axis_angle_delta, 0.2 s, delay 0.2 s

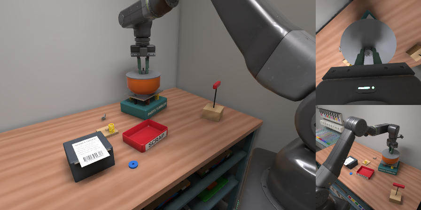R 692 -287 209, 0 0 -100, -72 -70 0, 23. Base. Camera 183 348 402, 50 -76 -42, -83 -56 0

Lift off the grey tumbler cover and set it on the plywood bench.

position: 0.1 0.5 5.0; rotation: 0.67 0.73 0.17 0.1; gripper: 0.0
base: 0.0 0.0 0.0
